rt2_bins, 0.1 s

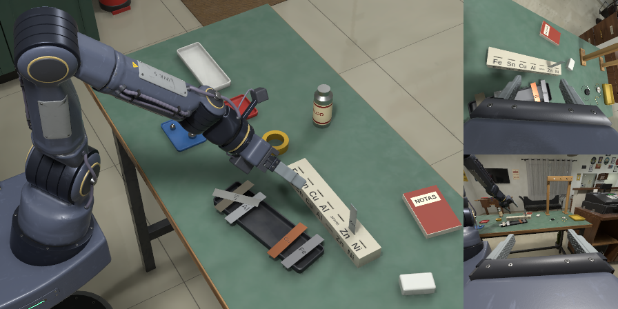R 428 -95 1066, 15 99 -7, 99 -14 7, 110. L 258 573 993, 40 58 -71, 89 -7 45, 80. Camera 1042 75 2049, -61 30 -73, 48 88 -4

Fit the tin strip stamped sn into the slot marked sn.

0 128 128 128 128 128 128 0 115 118 126 120 115 125 65
